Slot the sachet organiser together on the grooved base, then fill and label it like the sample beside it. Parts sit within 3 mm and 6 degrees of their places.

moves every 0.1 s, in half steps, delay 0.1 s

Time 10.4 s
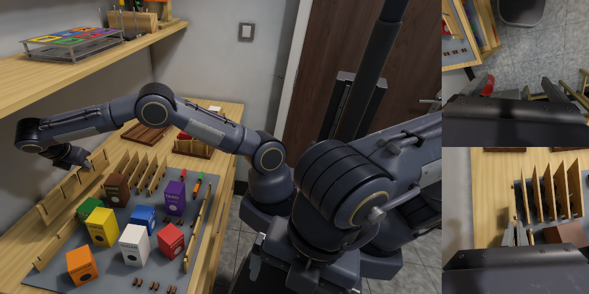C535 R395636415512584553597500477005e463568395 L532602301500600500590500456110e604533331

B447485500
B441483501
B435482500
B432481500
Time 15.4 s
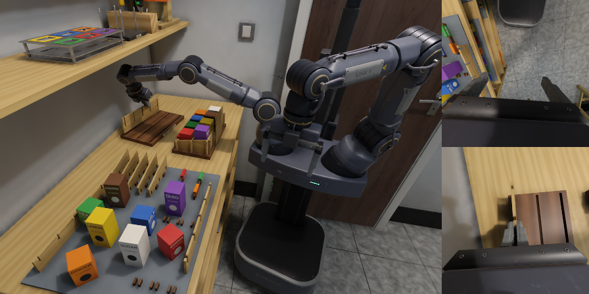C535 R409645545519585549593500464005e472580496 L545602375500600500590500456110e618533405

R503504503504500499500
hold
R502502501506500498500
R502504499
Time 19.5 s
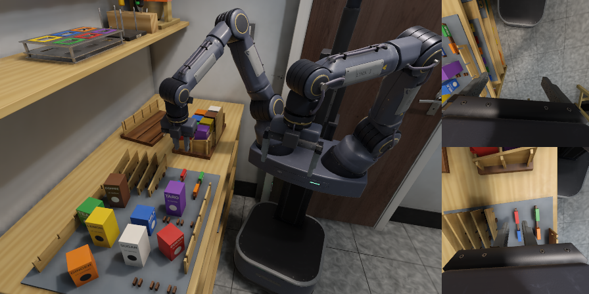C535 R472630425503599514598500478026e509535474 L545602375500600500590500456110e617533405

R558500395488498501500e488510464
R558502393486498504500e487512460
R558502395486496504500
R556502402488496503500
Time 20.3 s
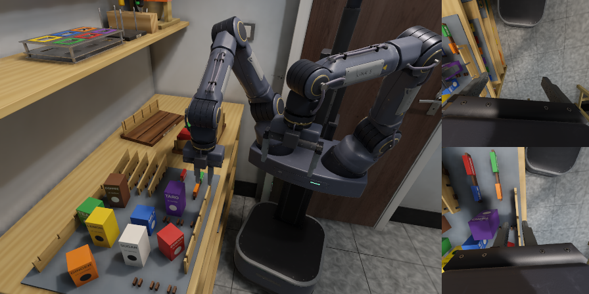C535 R492634388500600501598500482026e507540457 L545602375500600500590500456110e617533405

hold
R502502499
R501498502
hold
hold
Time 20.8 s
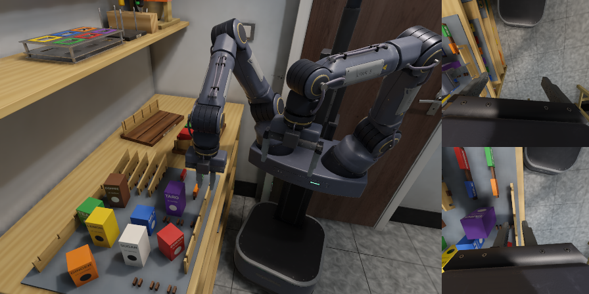C535 R493634388500600500598500482026e507540456 L545602375500600500590500456110e617533405

hold
R501498502
hold
R501500502
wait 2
R501516502
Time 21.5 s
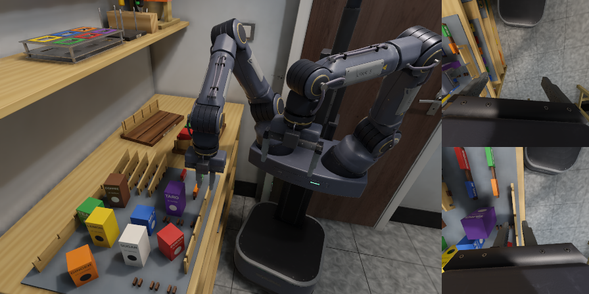C535 R492635388500600500598500482026e507540456 L545602375500600500590500456110e617533405

R501534504
R501550504
R501556502
R501558502498502501500
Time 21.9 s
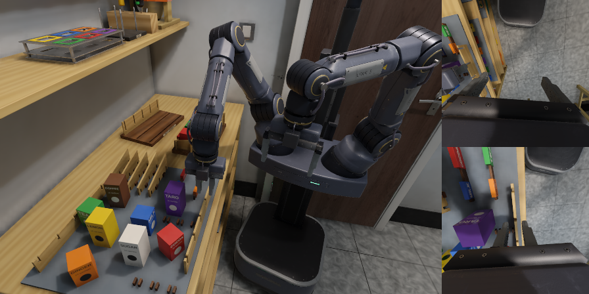C535 R492646388500600500598500482026e505543453 L545602375500600500590500456110e617533405

R502552501
R502540501
R502530501500500500474
R502516501
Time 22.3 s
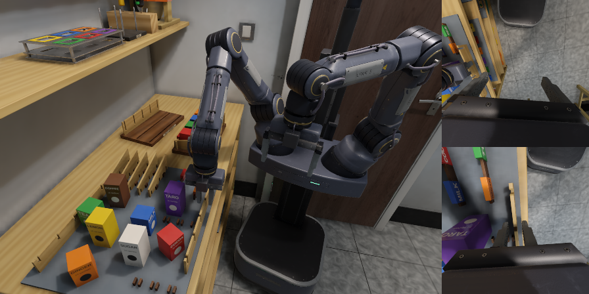C535 R492653388500600500598500481026e503546449 L545602375500600500590500456110e617533405

R502506501
hold
hold
hold
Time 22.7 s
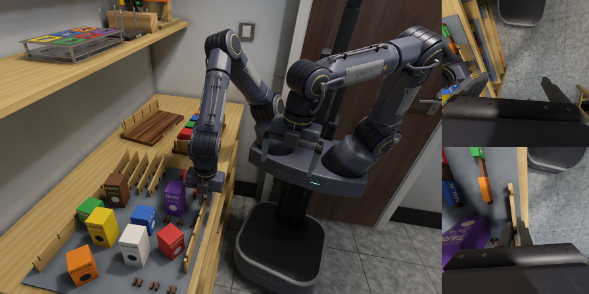C535 R492654388500600500598500481006e502546449 L545602375500600500590500456110e617533405

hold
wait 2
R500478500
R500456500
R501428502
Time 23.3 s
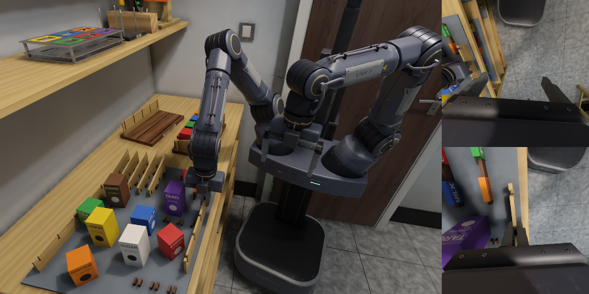C535 R492652388500600500598500481006e503545450 L545602375500600500590500456110e617533405

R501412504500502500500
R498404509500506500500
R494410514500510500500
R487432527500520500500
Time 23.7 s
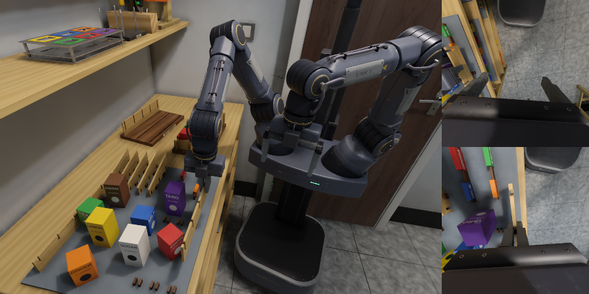C535 R491634389500600500598500479001e507539459 L545602375500600500590500456110e617533405

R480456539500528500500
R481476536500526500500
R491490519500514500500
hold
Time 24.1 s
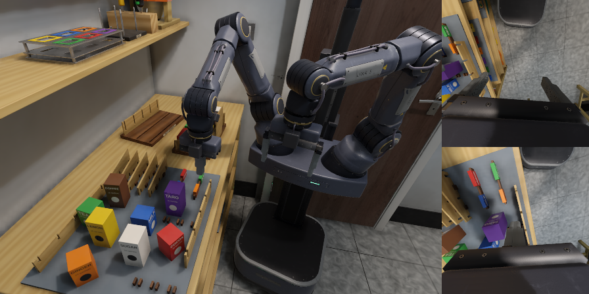C535 R487626395500600499593500463000e509536465 L545602375500600500590500456110e617533405

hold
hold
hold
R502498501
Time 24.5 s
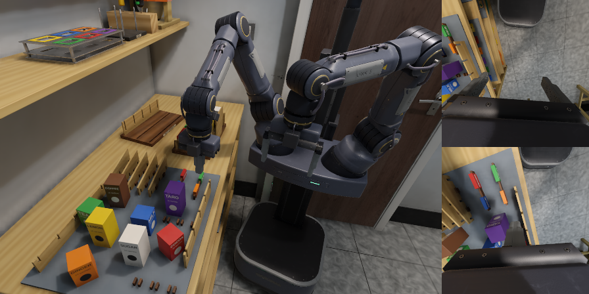C535 R487626395500600499593500462000e509536464 L545602375500600500590500456110e617533405

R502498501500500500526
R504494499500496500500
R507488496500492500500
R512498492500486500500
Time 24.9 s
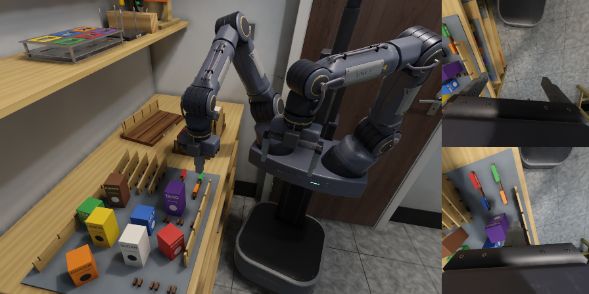C535 R488626395500600499593500464000e509536465 L545602375500600500590500456110e617533405

R516516489500482500500
R518530489500480500500
R518534489501480502500
R512532492501486502500
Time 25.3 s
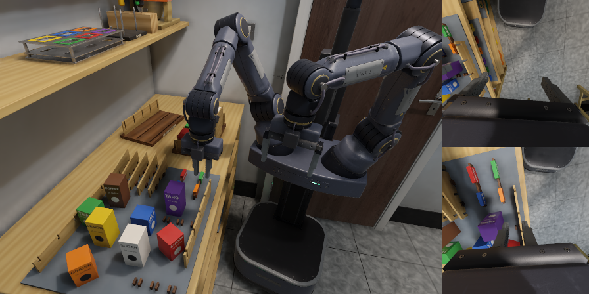C535 R490629393500600500597500476026e508537461 L545602375500600500590500456110e617533405

R510528497500492500500
R504516501
hold
hold
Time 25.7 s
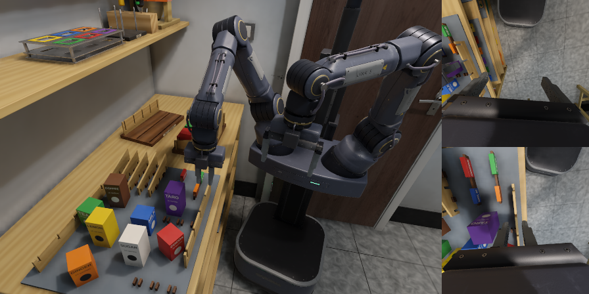C535 R492635392500600500598500481026e507538460 L545602375500600500590500456110e617533405

hold
hold
hold
hold
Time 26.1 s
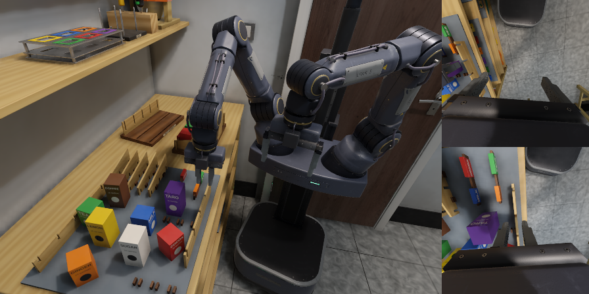C535 R492634392500600500598500481026e507538460 L545602375500600500590500456110e617533405

hold
hold
hold
hold
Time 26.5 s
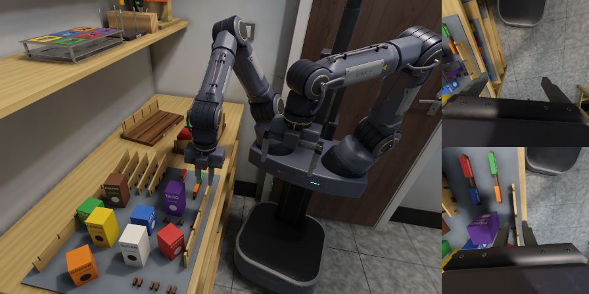C535 R492634392500600500598500481026e507538460 L545602375500600500590500456110e617533405

hold
R502516499
R504536501
R504552501
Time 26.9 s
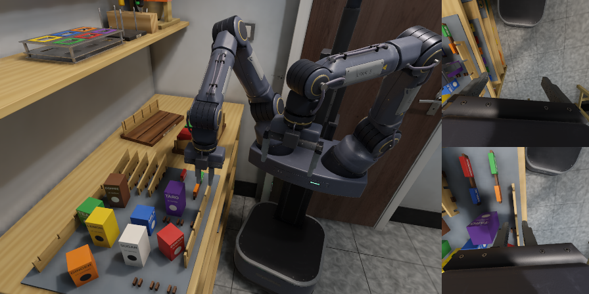C535 R492637392500600500598500481026e507539458 L545602375500600500590500456110e617533405

R502556501500498500500
R502556501
R502552501
R502540501
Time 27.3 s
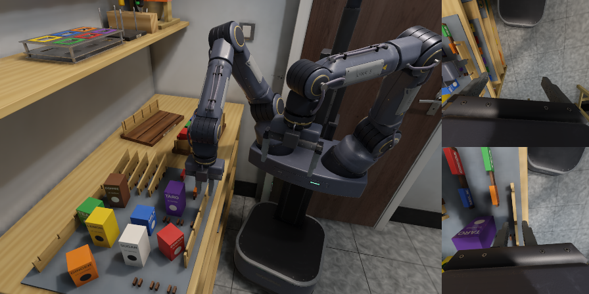C535 R492648392500600500598500482026e504543453 L545602375500600500590500456110e617533405

R502530501500500500474
R502516501
hold
R500498500
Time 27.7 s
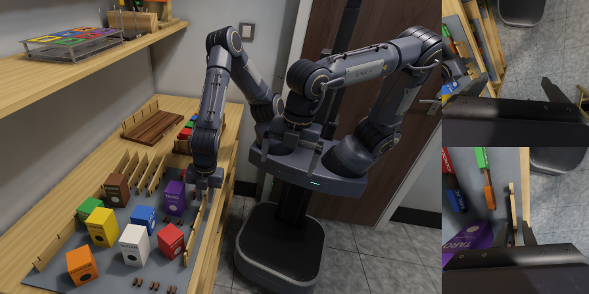C535 R492654392500600500598500482026e503545451 L545602375500600500590500456110e617533405

hold
hold
R502498501
hold
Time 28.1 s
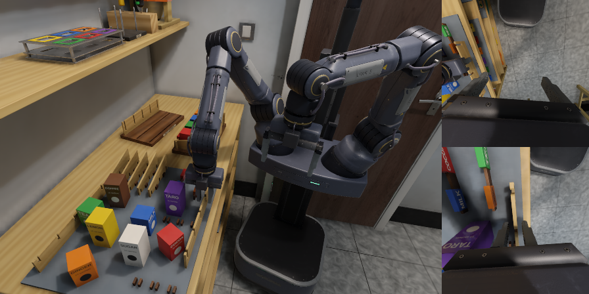C535 R492654392500600500598500482019e503545451 L545602375500600500590500456110e617533405

hold
hold
hold
R502478501
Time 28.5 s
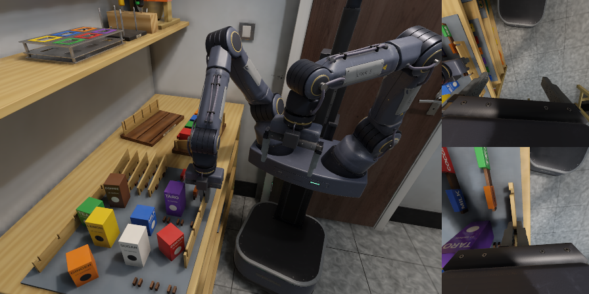C535 R492654392500600500598500482005e503545451 L545602375500600500590500456110e617533405

R502456501
R502432501
R499420504
R492408510
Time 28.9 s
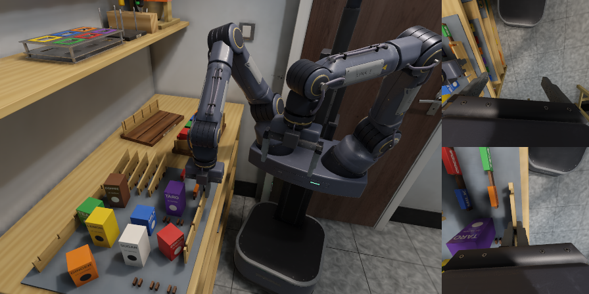C535 R492644392500600500598500482005e506540457 L545602375500600500590500456110e617533405

R485412521500502500500
R468424542
R451440563498504501500
R438460577
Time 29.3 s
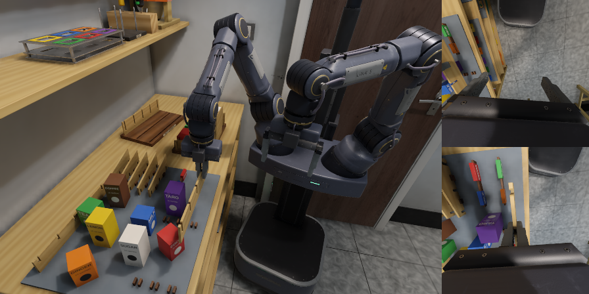C535 R486628398500600500598500481005e509535468 L546602375500600500590500456110e617533405

R436474584499504502500
R436484590
R437488594500504500500
R439490596500504500500
